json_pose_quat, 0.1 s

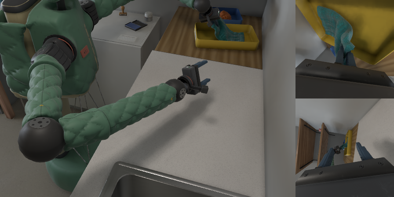R 738 -205 173, 59 80 -9, 28 -31 -91, 70. L 821 381 111, 49 48 -72, -87 25 -42, 8. Base. Camera 609 -1155 840, -9 74 -66, 99 13 2
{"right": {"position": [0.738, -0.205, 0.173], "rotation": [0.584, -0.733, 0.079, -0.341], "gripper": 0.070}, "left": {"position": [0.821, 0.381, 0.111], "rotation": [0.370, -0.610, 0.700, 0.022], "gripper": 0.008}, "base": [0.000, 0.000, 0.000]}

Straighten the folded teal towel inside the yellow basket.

{"right": {"position": [0.738, -0.205, 0.174], "rotation": [0.583, -0.733, 0.080, -0.341]}, "left": {"position": [0.803, 0.381, 0.089], "rotation": [0.321, -0.638, 0.699, 0.024], "gripper": 0.005}}
